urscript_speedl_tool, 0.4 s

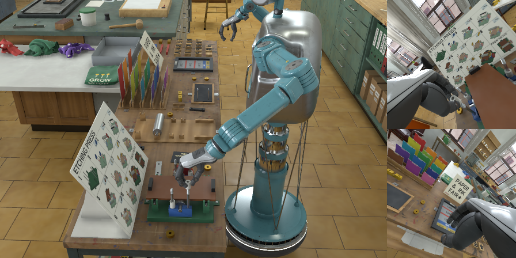R 192 739 2122, 0 100 0, -96 0 29, 27, tips 14 26 124, 21 68 125, 4 68 125. L -14 797 958, -13 99 -1, 98 13 17, 8, tips 15 -35 124, 23 -59 125, 6 -58 125. Base. Camera 949, 0 53 85, 100 0 0

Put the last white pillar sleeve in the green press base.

speedl(in_tool([0.000, 0.000, 0.000, 0.00, 0.00, 0.00]), a=5) # right
rq_move(182) # right
set_thumb([0.000, 0.000, 0.000]) # right
set_index([0.000, 0.000, 0.000]) # right
set_middle([0.000, 0.000, 0.000]) # right
speedl(in_tool([0.001, 0.004, 0.023, -0.06, 0.01, 0.00]), a=5) # left
rq_move(255) # left
set_thumb([0.000, 0.000, 0.000]) # left
set_index([0.000, 0.000, 0.000]) # left
set_middle([0.000, 0.000, 0.000]) # left
set_base([0.000, 0.000, 0.000])
